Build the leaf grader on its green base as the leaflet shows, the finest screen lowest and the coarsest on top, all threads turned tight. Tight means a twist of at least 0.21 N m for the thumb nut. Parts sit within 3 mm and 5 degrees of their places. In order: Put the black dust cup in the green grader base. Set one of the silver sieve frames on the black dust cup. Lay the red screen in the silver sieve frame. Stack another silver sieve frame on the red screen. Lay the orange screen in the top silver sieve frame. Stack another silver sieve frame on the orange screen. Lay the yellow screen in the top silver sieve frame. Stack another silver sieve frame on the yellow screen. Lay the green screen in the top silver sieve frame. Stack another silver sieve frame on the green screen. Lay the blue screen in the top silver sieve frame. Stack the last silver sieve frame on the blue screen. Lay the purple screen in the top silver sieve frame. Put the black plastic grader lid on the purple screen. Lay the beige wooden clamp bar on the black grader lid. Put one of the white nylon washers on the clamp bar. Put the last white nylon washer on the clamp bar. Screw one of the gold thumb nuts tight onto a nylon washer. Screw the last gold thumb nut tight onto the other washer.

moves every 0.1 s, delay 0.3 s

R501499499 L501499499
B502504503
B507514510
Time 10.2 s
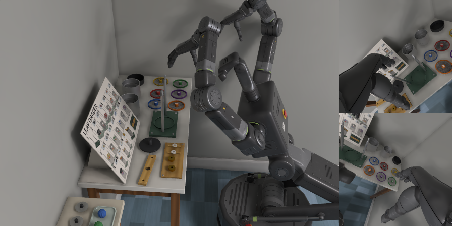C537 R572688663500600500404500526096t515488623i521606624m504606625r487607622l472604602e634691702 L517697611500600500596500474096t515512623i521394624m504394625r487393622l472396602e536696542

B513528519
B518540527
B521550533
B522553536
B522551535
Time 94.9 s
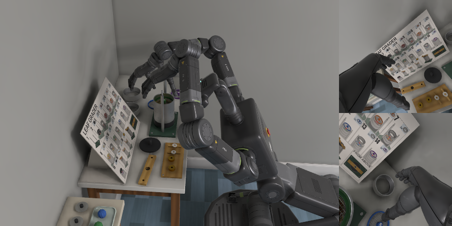C537 R465745642500600505401500489096t515488623i521606624m504606625r487604621l473601604e558709680 L491697553500600500600500492096t515512623i521394624m504394625r487393622l472396602e523696489

R479525544498498500500l499503498
R479526544
R480525541499499501500
R485519532l500501499
R490511521
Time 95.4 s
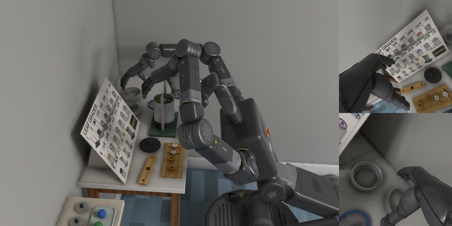C537 R454759665501600500401501484096t516482620i521612621m504612622r487612618l472608600e554721687 L491697553500600500600500492096t515512623i521394624m504394625r487393622l472396602e523696489

R496504510
hold
hold
hold
R500505499
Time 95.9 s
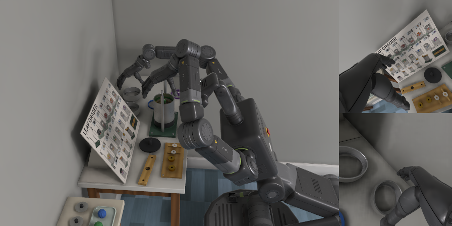C537 R448767678500600500401500483096t516482620i521612621m504612622r487612618l472608600e549727688 L491697553500600500600500492096t515512623i521394624m504394625r487393622l472396602e523696489

R500511499
R500517499
R501518499t500504502i500496502m500498502r500498501l500495503
R501516499t499509504i500491504m500492503r500493503l500491505
R501512499t499512504i500487504m500488503r500489503l500490506
R501506499t500511503i500489503m500488502r500490502l500490504
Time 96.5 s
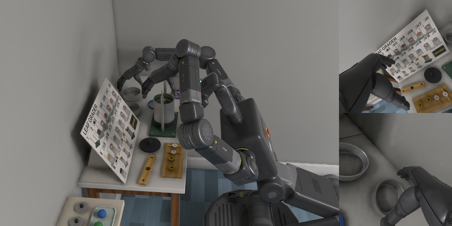C537 R447771678500600500401500483096t516482620i521612621m504612622r487612618l472608600e549728688 L491697553500600500600500492096t515512623i521394624m504394625r487393622l472396602e523696489

Rt500501501i500492501m500490501r500490501l500490503
Rt500503501m500498501r500493500l500501500
R501500499t500524504i499486503m500494501
Rt501545502i499479503m500491501r500498500
Rt502551500i499475502m500488500r500493501
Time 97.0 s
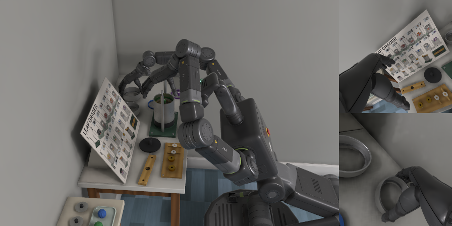C537 R447777678500600500401500483096t515489623i521600625m504601625r487600621l473591608e549730689 L491697553500600500600500492096t515512623i521394624m504394625r487393622l472396602e523696489

Rt502549499i499472501m500483499r501491501
R501499499t502550500i499468500m501482499l500498501
R501496499t501550499
R501489498i499470500
R502479497
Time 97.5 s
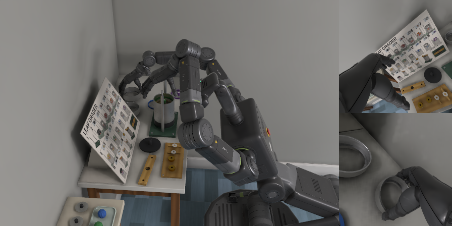C537 R447777678500600500401500483093t516493624i521600625m503601626r487597621l473595607e549730689 L491697553500600500600500492096t515512623i521394624m504394625r487393622l472396602e523696489

R505468490
R509459479500499500500
R513457468500497500500t499552499
R516460461500496500500
R518464458500495500500e503486494
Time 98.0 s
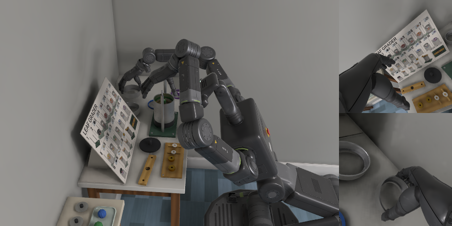C537 R448770676500600500401500483093t516491624i521599625m504600625r487596621l473593608e550727688 L491697553500600500600500492096t515512623i521394624m504394625r487393622l472396602e523696489

R519466457500494500500e502487494
R520467456500493500500
R520468456500493500500
R521470455500494500500
R522471455500494500500
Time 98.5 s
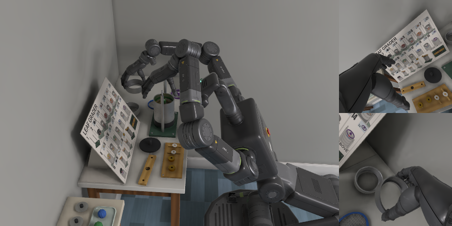C537 R455751658500600500403500476093t515491624i521598625m504600625r487596621l473593608e553719685 L491697553500600500600500492096t515512623i521394624m504394625r487393622l472396602e523696489

R524473454500495500500
R526476454500496499500
R530480455
R535485459500499500500
R542491465
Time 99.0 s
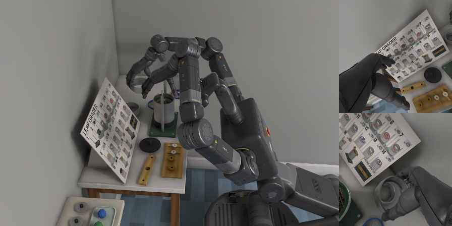C537 R466737635499600500406500466093t515491624i521598625m504600625r487596621l473593608e555711680 L491697553500600500600500492096t515512623i521394624m504394625r487393622l472396602e523696489

R547498473
R543503482
R534504490t498552499r502492501
R520503495
R509501498
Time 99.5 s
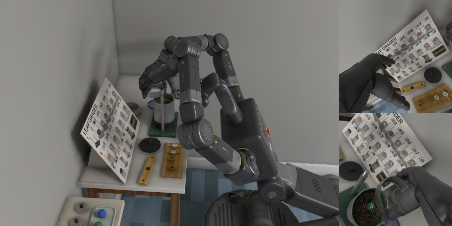C537 R484731616500600500407500464093t515491624i521598625m504600625r487596621l473593608e562704678 L491697553500600500600500492096t515512623i521394624m504394625r487393622l472396602e523696489

hold
Rt501552499r501492501
hold
hold
R501501500
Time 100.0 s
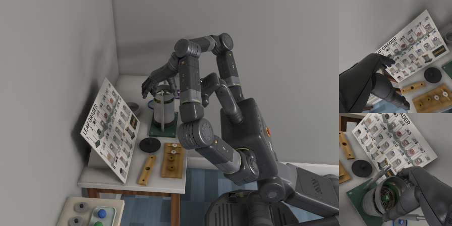C537 R494733613500600500407500464093t513491624i522598625m504600625r487597622l473593608e567705680 L491697553500600500600500492096t515512623i521394624m504394625r487393622l472396602e523696489

R501504500t502551500
R501508500
R501509500
R501509500
R501508499t501539503i498478502m500487500r501495500
R501504499t500513502i499493501m500496500r500498500
